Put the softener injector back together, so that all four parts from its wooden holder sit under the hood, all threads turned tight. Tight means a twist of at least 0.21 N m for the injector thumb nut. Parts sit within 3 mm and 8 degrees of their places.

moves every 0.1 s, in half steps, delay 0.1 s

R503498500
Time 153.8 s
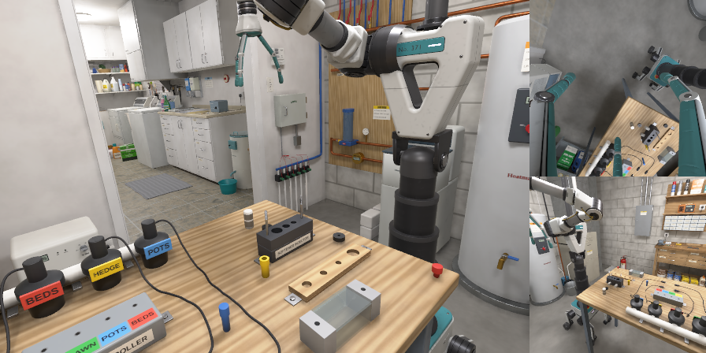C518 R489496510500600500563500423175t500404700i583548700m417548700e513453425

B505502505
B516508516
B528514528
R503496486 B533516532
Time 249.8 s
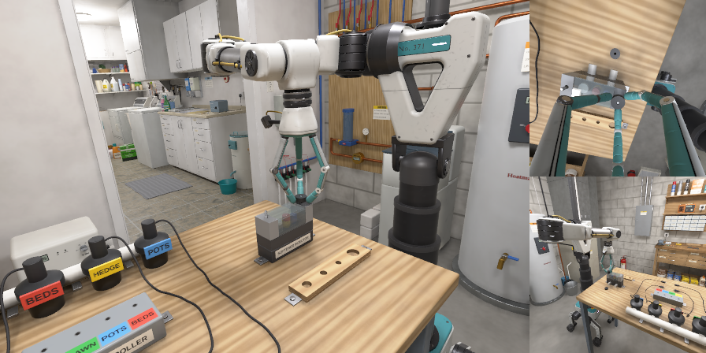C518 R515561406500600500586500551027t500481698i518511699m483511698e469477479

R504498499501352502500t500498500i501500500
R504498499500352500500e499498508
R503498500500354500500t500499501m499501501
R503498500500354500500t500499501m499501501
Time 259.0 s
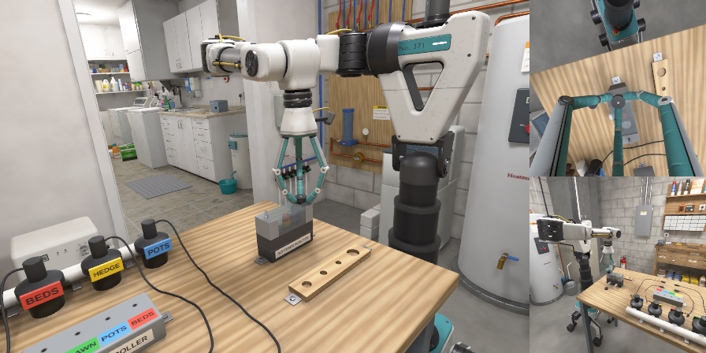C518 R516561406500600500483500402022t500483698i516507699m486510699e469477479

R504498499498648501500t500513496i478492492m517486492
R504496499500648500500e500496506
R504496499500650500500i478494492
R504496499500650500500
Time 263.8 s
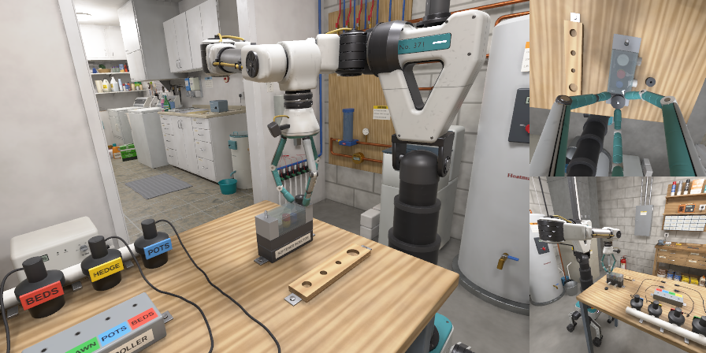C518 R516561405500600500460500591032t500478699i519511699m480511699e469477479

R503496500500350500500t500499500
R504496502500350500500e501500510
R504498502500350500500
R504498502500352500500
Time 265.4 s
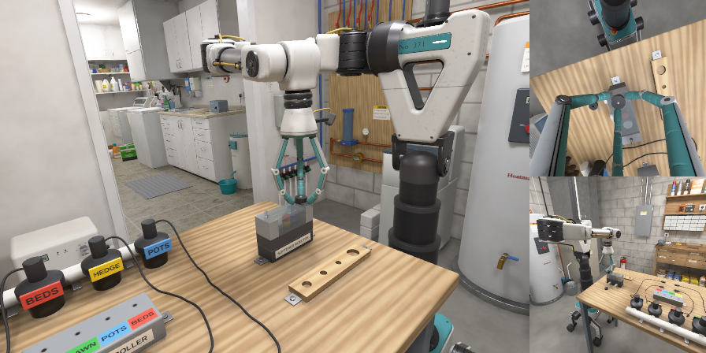C518 R516561406500600500488500401029t500479699i518510699m482510699e469477479

Rt500504500i497498500m504498500
Rt500503499i496498499m504498499
Rt500514495i481489493m520489492
Rt500525489i467481484m534481483
Rt500529488i462479480m538478479
Ri462479480m539478479
R502496499t500528488i461479479m540476478
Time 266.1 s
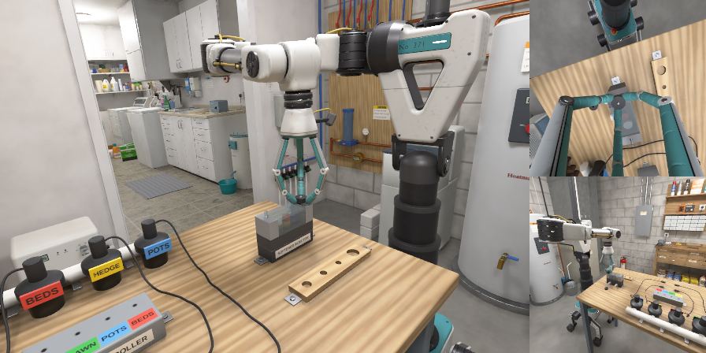C518 R516561406500600500488500401020t500485697i515508698m485509699e469477479

Ri460479479
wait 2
R502496499500544500500e499494508
R502496499500588500500
R503496500500626500500i459481479
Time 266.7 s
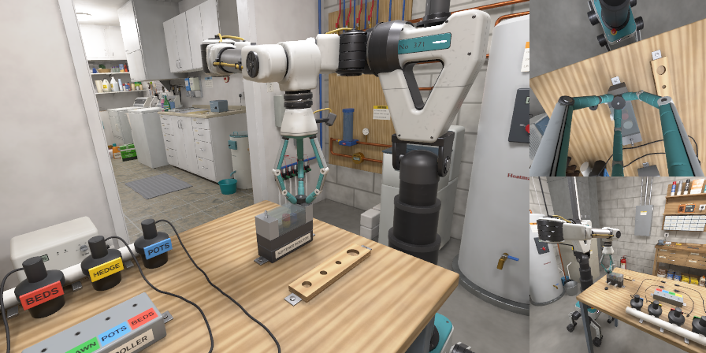C518 R516561406500600500484500401019t500485697i515507698m486509699e469477479

R504496499500640500500
R504496499500644500500i458484479m538475478e500498506
R503496497500644500500t500525490i461486482m534476481
R503496497500644500500t500518494i469491488m526481487
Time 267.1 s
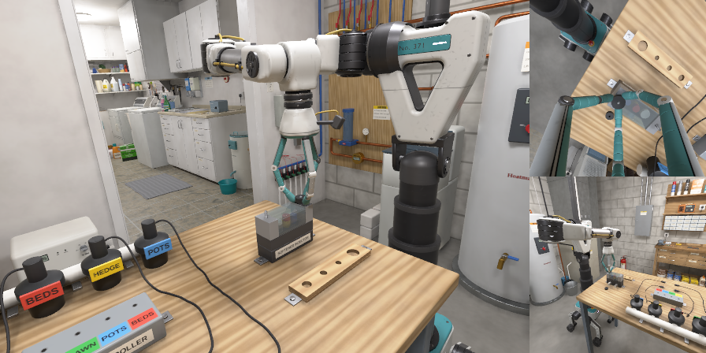C518 R516561406500600500417500444019t500485697i516506698m486509698e469476479

R502496499500646500500t500522492i466488485m531479484
R502496499500646500500t500525490i462485482m536478481
R503496500498646501500t500527489i462483481m538478479e501500507
R503496500498646501500t500528489i460483480m540477478
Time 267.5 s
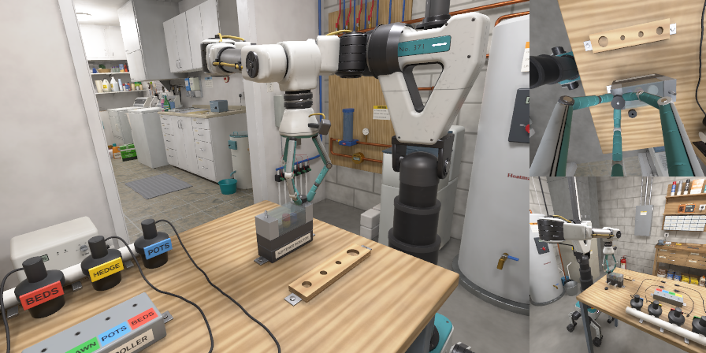C518 R516561405500600500400500510020t500484697i514508698m485508699e469477479

R503496500498646501500
R503496500500646500500t500527489i461483480m539477479e499498508
R500496500500644500500
R503496500500644500500
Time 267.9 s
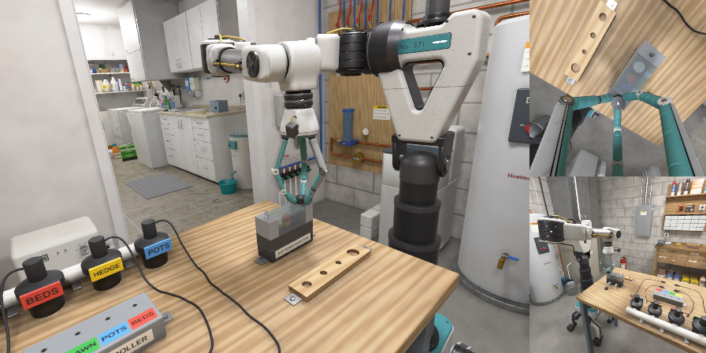C518 R516561405500600500446500584020t500485697i514508698m485508699e469477479

R503496500498644501500e499498508
R501496502498646501500i461484481m538477480
R501496502500646500500
R501496502500646500500e501500507
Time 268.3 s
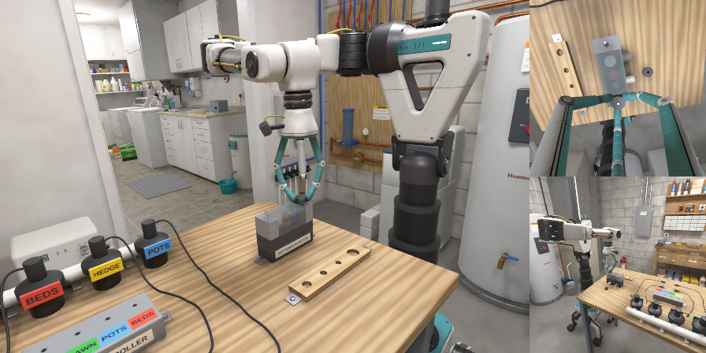C518 R516561405500600500522500598020t500485697i515507698m485509699e469477479

R501496502500642500500
R501496502500624500500t500525490i460487481m536475479
R501496502500604500500i458489480m535473479
R501496502500580500500i457491480m533470479
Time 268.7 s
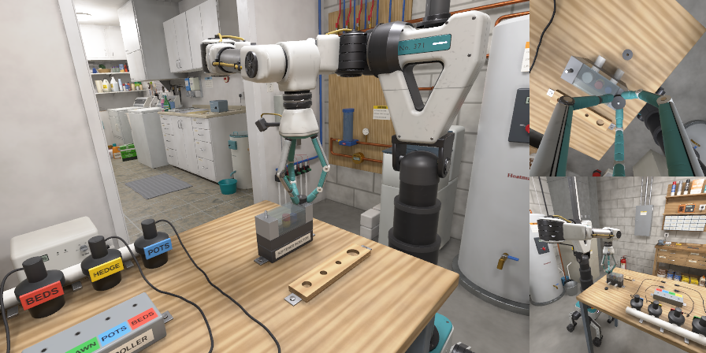C518 R515561405500600500578500563020t500485697i517504698m488512698e469477479

R504496502501566502500
R503494500500552503500e500496506
R504496499498544501500t500526490i457489479m537471478
R503496500498538501500i456488479m538470477
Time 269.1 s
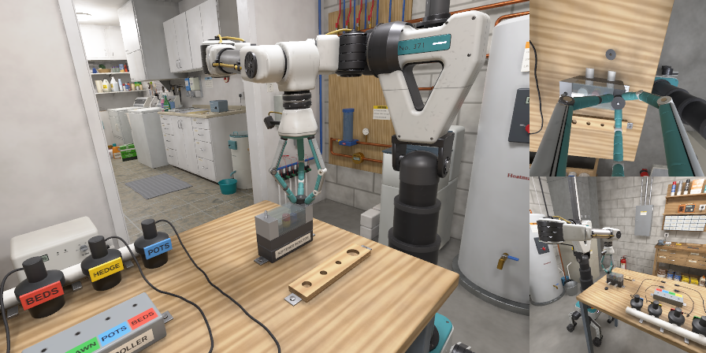C518 R515561406500600500596500527019t500485697i515507698m486510699e469477479

R503496500500536500500
R503496500500532500500i456489479m537470478
R503496500500528500500
R503496500500526500500t500525490i456490479m536470478
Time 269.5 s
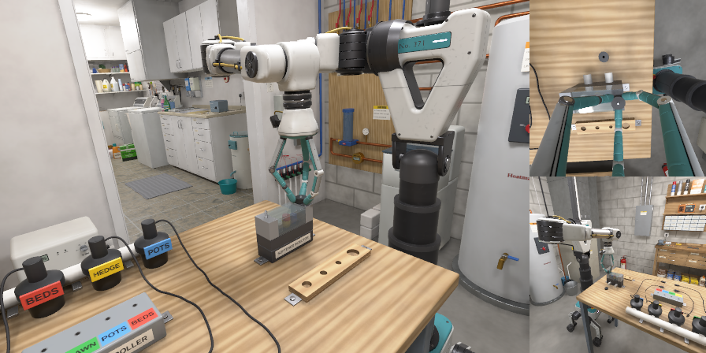C518 R515561406500600500600500506019t500485697i515506698m486510699e469477480

R504496499500526500500
R504496499500526500500i457491480m535470478
R504496499500524500500
R503494500500522500500i455492479m536469477
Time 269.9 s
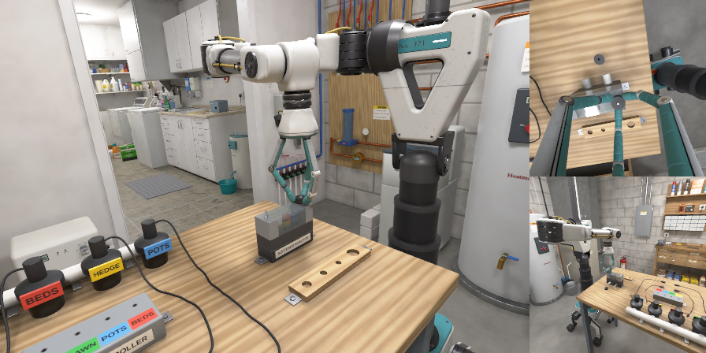C518 R515561406500600500600500494019t500485697i515506698m486510699e469478480

R503494500501520502500
R503496500501520502500
R504496499501520502500e498492504
R503496500500520500500
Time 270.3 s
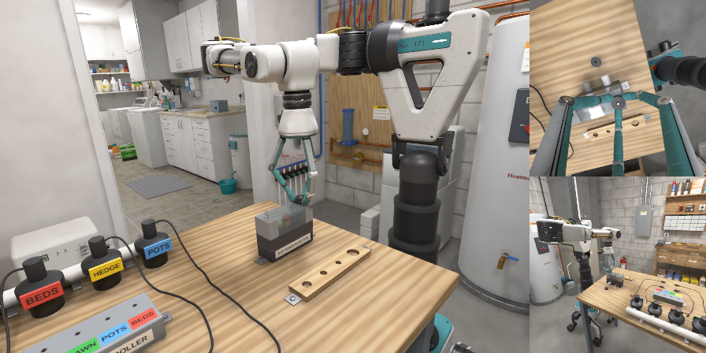C518 R515561406500600500598500482019t500485697i515506698m486510699e469477479

R503494500500520500500i455493479m535467477
R502494499500520500500
R502496499500522500500
R504496499500522500500i454494479
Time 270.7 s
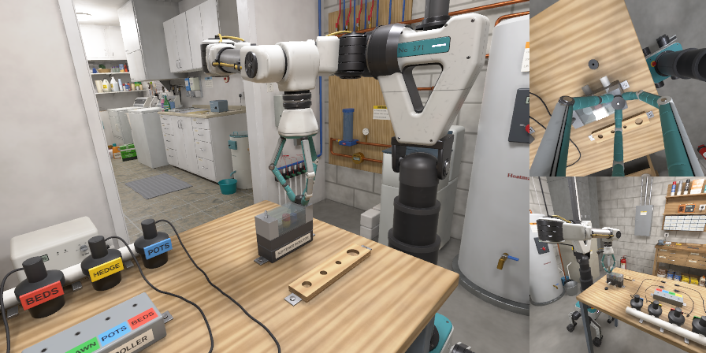C518 R515561406500600500596500473019t500485697i515506698m486510699e469477479

R503496500500520500500
hold
R502496499501510502500
Rt500524491i454496479m534465477
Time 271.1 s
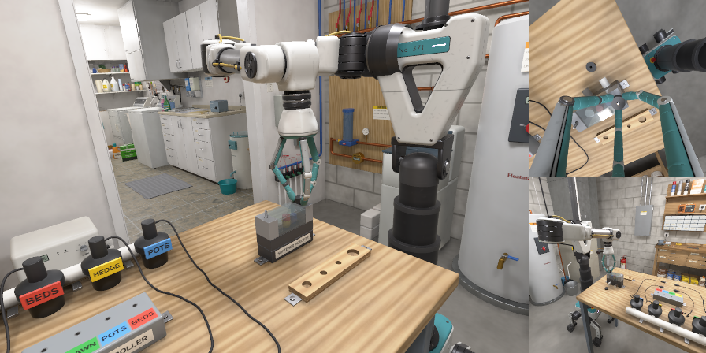C518 R515561406500600500593500464020t500485697i515506698m486510699e469477480

hold
R502496499498502501500
hold
hold
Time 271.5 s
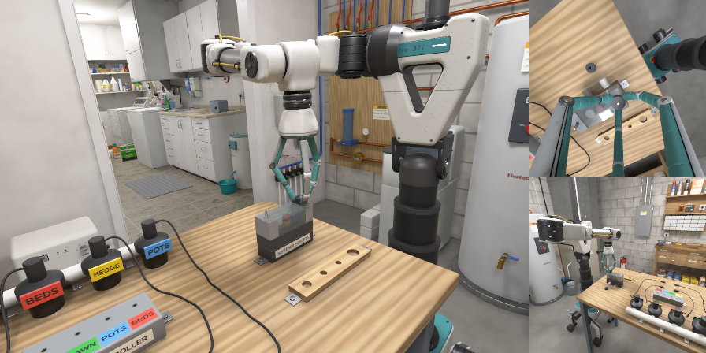C518 R515561406500600500593500463020t500485697i515507698m486510699e469477479

Ri454497479
Rt500512496i476495491m519483490
Rt500501500i500500501m500500501
Rt500499500i501501500m499500500
R504496499t500498500m498500500
